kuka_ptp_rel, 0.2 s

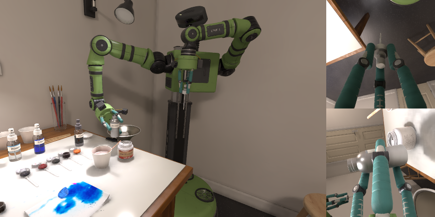R joints 144 68 126 109 78 78 58, 332 -431 102, 88 41 -24, 2 -54 -84, 50. L joints 124 -8 -99 92 124 -76 141, 322 -135 259, 0 -1 -100, -74 68 -1, 24. Torso joints 671. Camera 1050 -419 353, -94 24 -23, 24 97 5

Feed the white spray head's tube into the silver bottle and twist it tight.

R: PTP_REL {A1 -0.33, A2 0.15, A3 3.63, A4 5.91, A5 -1.66, A6 -4.91, A7 -5.29}
R: GRIP(12.1)
L: PTP_REL {A1 0.00, A2 0.18, A3 -0.01, A4 0.20, A5 -0.03, A6 0.07, A7 0.01}
L: GRIP(0.0)
